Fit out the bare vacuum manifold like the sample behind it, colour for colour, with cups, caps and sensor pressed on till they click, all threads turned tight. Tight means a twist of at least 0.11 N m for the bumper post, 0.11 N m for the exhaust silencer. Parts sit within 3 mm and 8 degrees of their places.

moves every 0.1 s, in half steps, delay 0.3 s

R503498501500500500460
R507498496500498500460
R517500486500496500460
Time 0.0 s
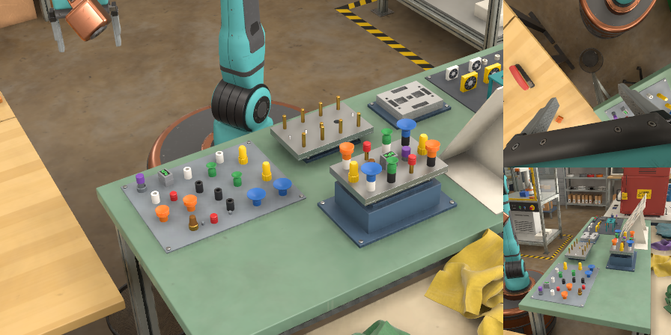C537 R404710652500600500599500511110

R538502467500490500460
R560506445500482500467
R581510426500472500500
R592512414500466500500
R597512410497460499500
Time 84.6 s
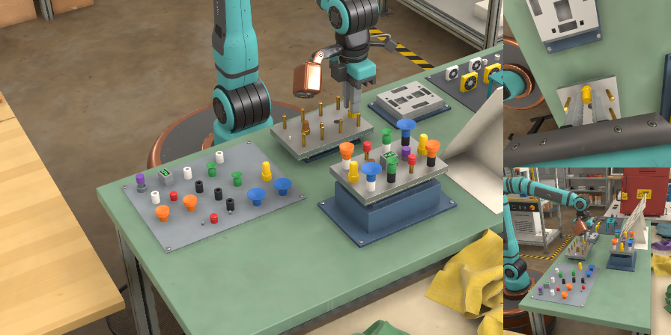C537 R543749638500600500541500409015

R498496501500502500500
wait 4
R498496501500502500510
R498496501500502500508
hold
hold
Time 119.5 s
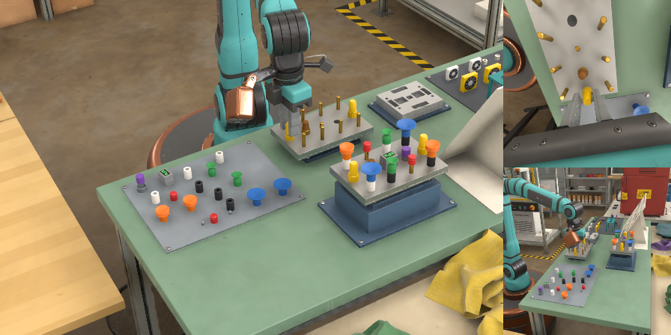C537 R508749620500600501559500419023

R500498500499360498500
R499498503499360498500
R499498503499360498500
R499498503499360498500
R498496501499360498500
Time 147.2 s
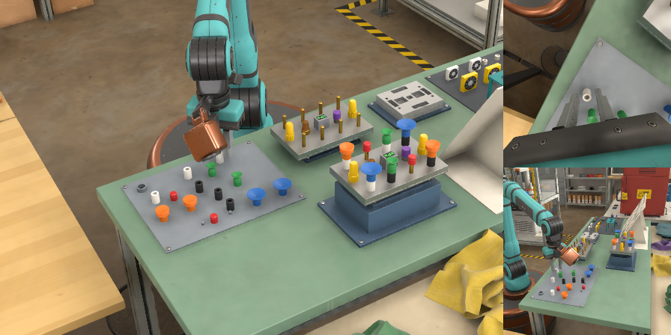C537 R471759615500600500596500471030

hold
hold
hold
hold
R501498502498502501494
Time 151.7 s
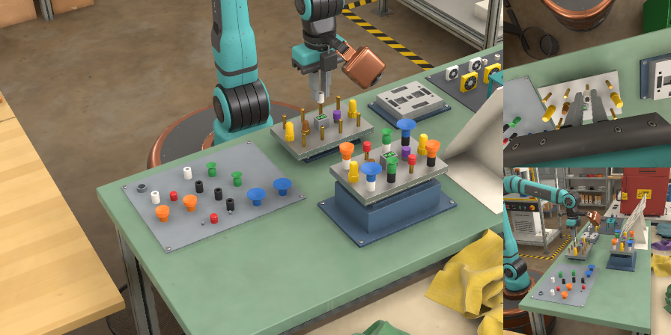C537 R526742641500600500588500547015

R499536503
R499524503
hold
hold
R498500501
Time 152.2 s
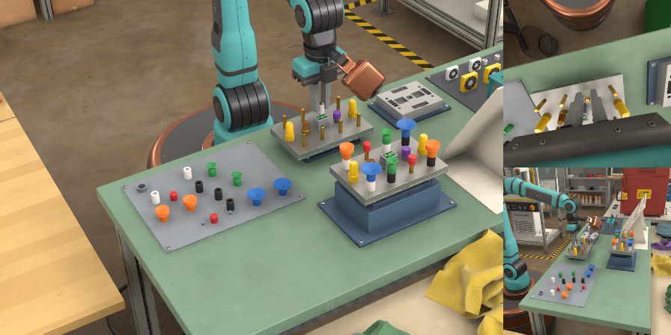C537 R526750641500600500588500547015

hold
hold
R498500501500500500510
R498500501500500500508
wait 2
R499490503
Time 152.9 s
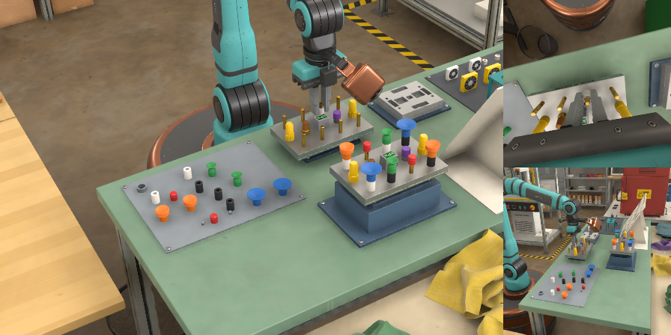C537 R526751641500600500588500547024

R499478503
R496456499
R488430495
R465426484500498500507
R433448467500494500500
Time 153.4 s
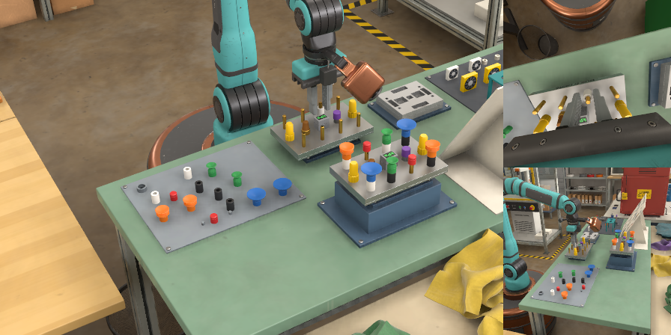C537 R526750641500600500588500547023

R405480453500490500500
R387502444500486500500
R383512443500484500500
R383516443500482500500
R383516443498482501500
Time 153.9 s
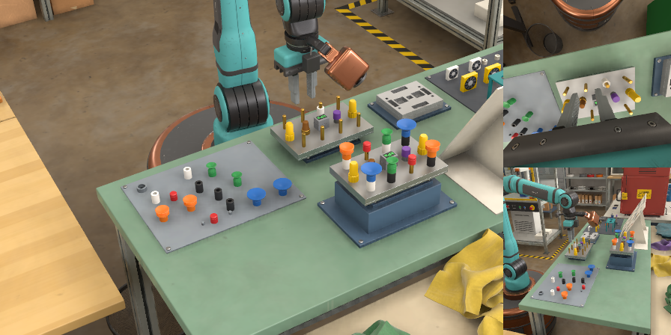C537 R514739635500600500586500551030

R382516441499480503500
R382516441499480503500
R382516441499480503500
R382516441499482503500
R382516441499482503500
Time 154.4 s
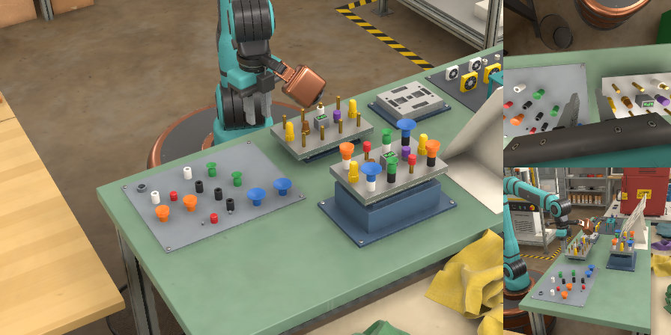C537 R490743622501600500579499562030

R385518442501484502500
R387520444501484502500
R402524451500488500500
R428532464
R456532481
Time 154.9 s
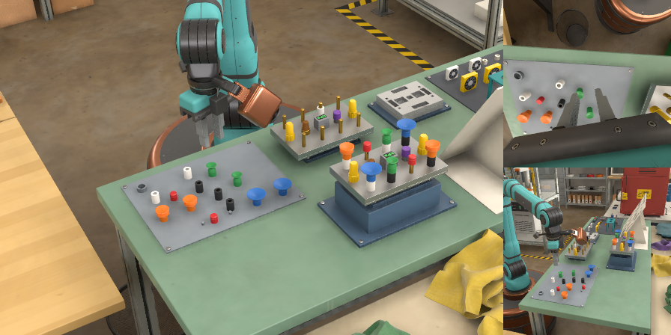C537 R465747609500600500570500572030

R480526492499498503500
R493516498
hold
hold
hold
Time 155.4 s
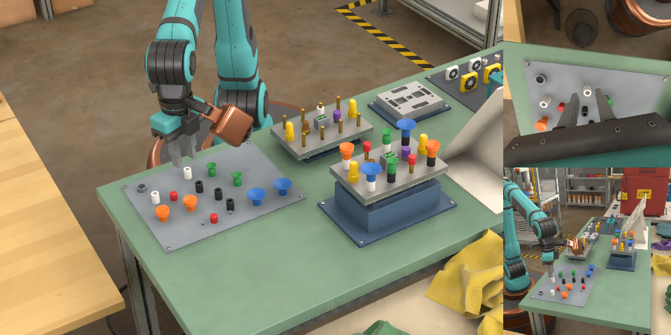C537 R453753603501600500567499575030

hold
hold
R503496501
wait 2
R506510500
R510522497
R510534497
R506534500
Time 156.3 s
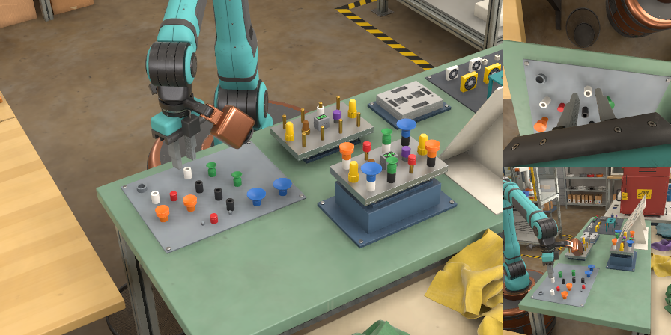C537 R453753603500600500566500575030

R503524501
hold
hold
R501498502500500500479
hold
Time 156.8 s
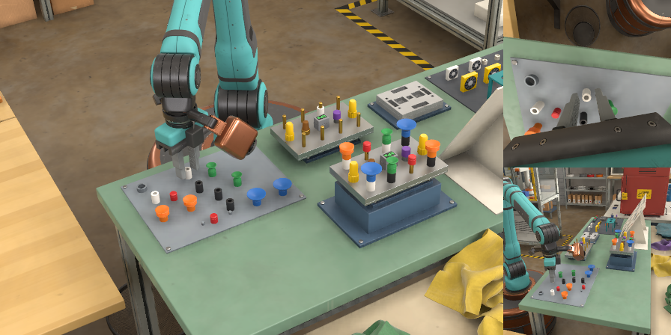C537 R454760602500600500566500575030

hold
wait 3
R503484503
R508468504
R532446507500494500500
R560434510500484500500
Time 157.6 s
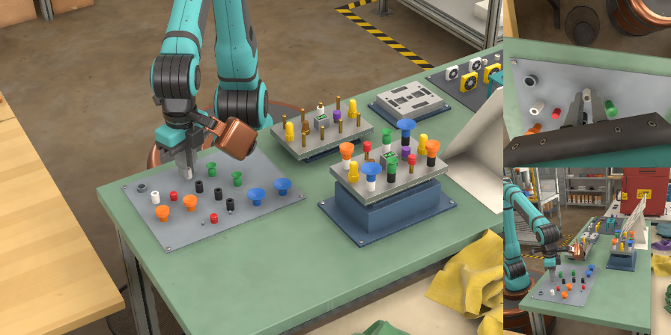C537 R454760602500600500566500575015

R592438517500472500500
R609450520500462500500
R616462522500456500500
R614468520499454498500
R609468520501454497500
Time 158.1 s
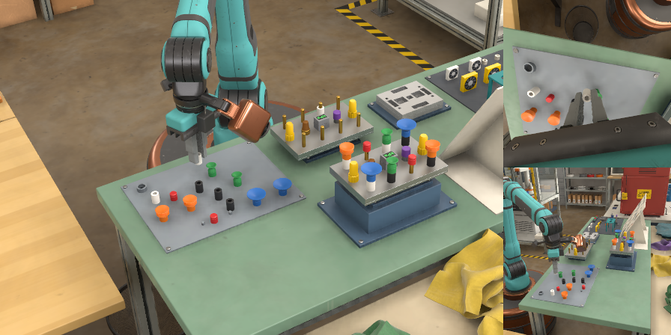C537 R462750603500600500560500580015

R607470520501452497500
R607470520502452499500
R609470520500452500500
R616468522499454498500
R618470521499458498500
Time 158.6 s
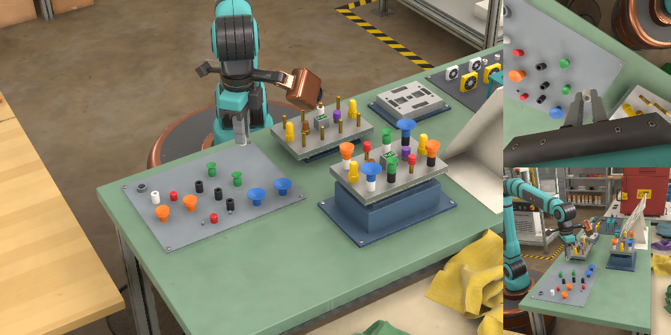C537 R486743607500600500531500595015

R603486519501468497500
R578504515501480497500
R547516508501490497500
R521516506
hold
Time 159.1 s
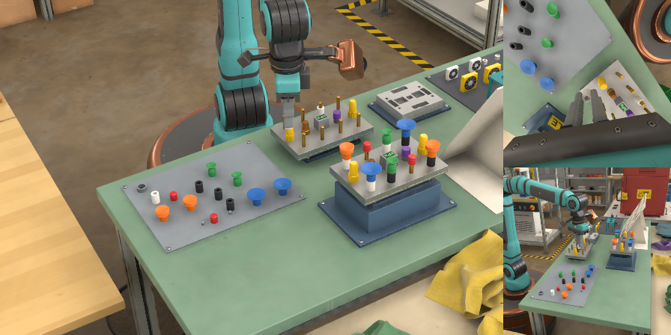C537 R510737611499600500499500600015

R501504502
hold
hold
hold
hold
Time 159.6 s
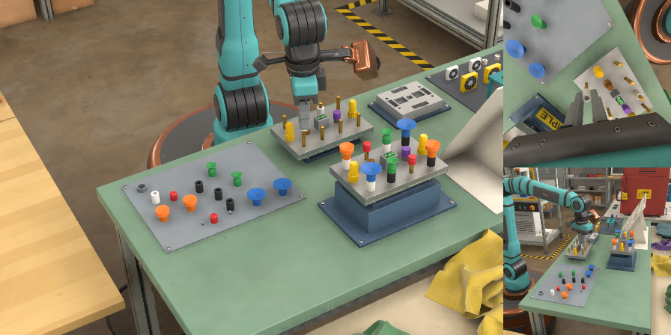C537 R516740612500600500494500600015

hold
hold
hold
R497496503
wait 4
R500504500
R500510500
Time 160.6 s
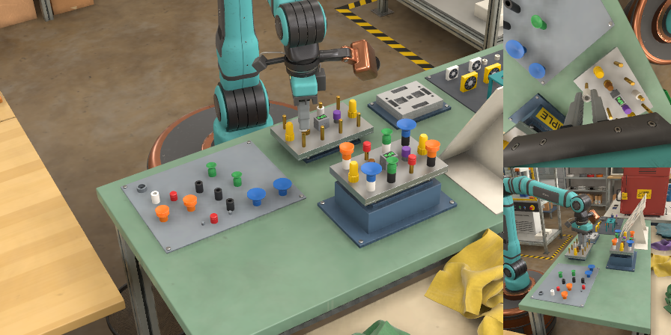C537 R516740612500600500494500600015

R500518500
R498524501
R499530503
R499536503
R501538502
R499534503
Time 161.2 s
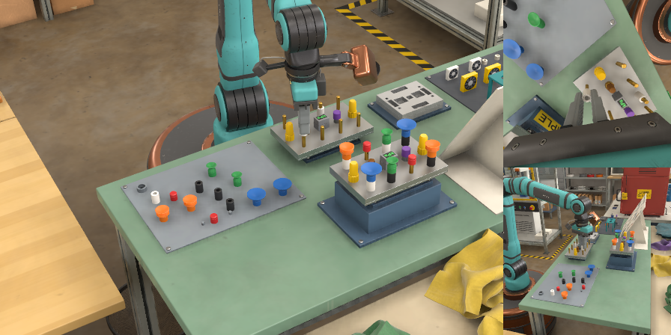C537 R516744612500600500494500600015

R499524503
hold
hold
hold
R500500500500500500510
